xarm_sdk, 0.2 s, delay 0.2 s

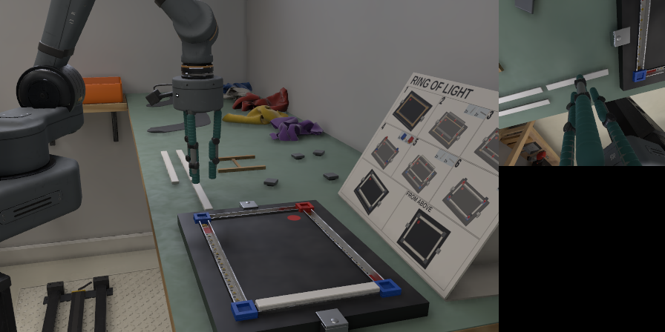R 365 -182 62, 0 0 -100, -29 -96 0, 35. Base. Camera -425 -749 381, 83 47 -30, 50 -87 0
arm.set_servo_cartesian([365.0, -181.8, 62.1, 179.8, 0.0, -16.8])
arm.set_gripper_position(231)
base.move(0.0, 0.0, 0.0)

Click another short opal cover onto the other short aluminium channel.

arm.set_servo_cartesian([371.2, -173.4, 39.7, 180.2, -0.4, -14.8])
